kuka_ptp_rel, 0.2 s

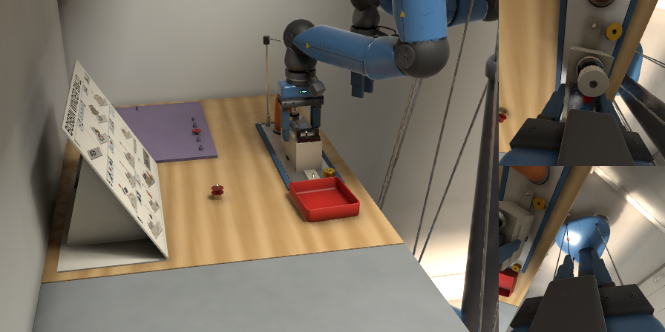R joints -47 -18 121 0 -103 52, 243 -38 952, 0 0 -100, -8 -100 0, 36. L joints -18 -18 109 0 -92 -30, 313 141 888, 0 0 -100, -74 -67 0, 58. Torso joints 832. Base. Camera -413 1462 1480, 50 -76 -41, -84 -54 -3

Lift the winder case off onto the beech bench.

R: PTP_REL {A1 -0.10, A2 -0.08, A3 0.07, A4 -0.02, A5 0.03, A6 0.09}
L: PTP_REL {A1 0.02, A2 -0.03, A3 1.39, A4 -0.02, A5 -1.33, A6 -0.02}
L: GRIP(47.6)
